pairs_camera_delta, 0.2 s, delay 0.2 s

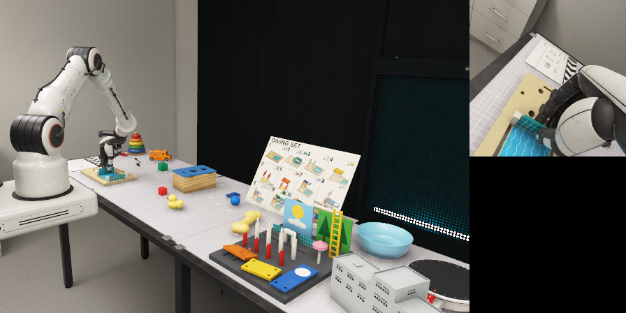R -623 52 1872, -12 96 27, -66 -28 70, 1, tips 21 55 176, 34 76 178, 9 78 177, -15 61 79, -31 60 73. Base. Camera 587, 3 -97 -25

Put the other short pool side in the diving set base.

position x=+0 y=+4 z=+2 rotation rx=+0.7 ry=+0.4 rz=-1.2 grip=-1 thumb thumb_x=+1 thumb_y=+14 thumb_z=-4 index index_x=-2 index_y=-8 index_z=-3 middle middle_x=+0 middle_y=-7 middle_z=-3 ring ring_x=+0 ring_y=+1 ring_z=+0 little little_x=+1 little_y=+0 little_z=+0 | base forward=+0 left=+0 turn_left=+0.0
